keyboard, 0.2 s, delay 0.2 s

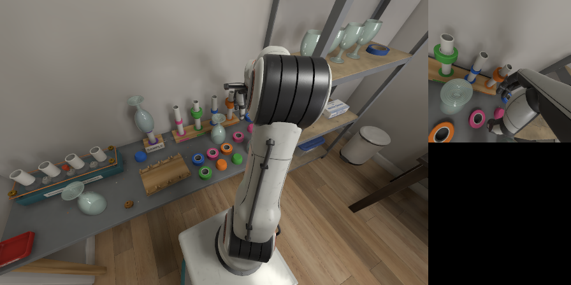R 139 569 701, 4 99 -10, -7 10 99, 75, tips 21 18 177, 33 114 178, 9 115 178, -14 57 94, -30 55 85. Base. Camera 763, 0 76 65, 100 0 0

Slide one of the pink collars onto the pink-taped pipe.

> d2 f31 s8 k1 q6
